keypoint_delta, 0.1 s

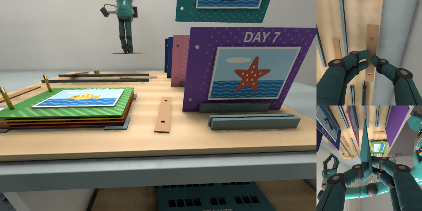R 198 -154 308, -70 71 -5, 6 -1 -100, 0, tips 0 -7 144, 12 7 146, -12 4 146. L -116 13 558, 0 100 0, -4 0 100, 3, tips 0 11 146, 12 -8 147, -12 -8 147. Base. Head 13 25. Camera 897, 0 42 91, 100 0 0

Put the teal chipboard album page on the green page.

R500500500t500524485i500482491m500480489 L500500500500500496500500505t500494498i500504499m500504499 B500500504
